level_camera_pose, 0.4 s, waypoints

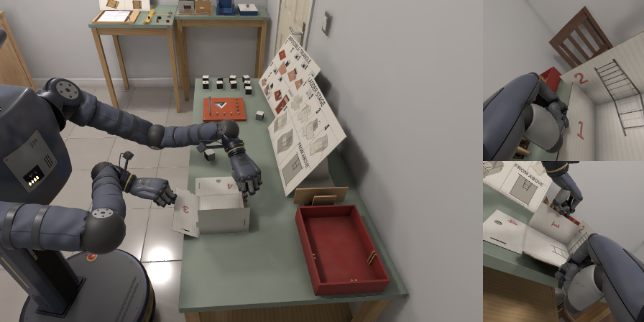R -199 763 659, 50 87 -2, 86 -50 -14, 0, tips 21 44 81, 18 47 124, 6 43 74, -10 40 66, -22 39 60. L 36 723 648, 17 93 -33, -40 37 84, 0, tips 21 -44 80, 17 -48 125, 6 -44 74, -10 -40 66, -22 -39 60. Base. Camera 1627, 2 66 75, 100 -3 0
R450691415550587498586450486000t500500500i500500500m500500500r500500500l500500500 L509681412517593467460537584000t500500500i500500500m500500500r500500500l500500500 B500500500

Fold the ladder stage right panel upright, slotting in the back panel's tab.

R459683416550587498586450486000i500502501m500500501l500500501 L509684412516593466460537584000t500504505i500501500l500500501
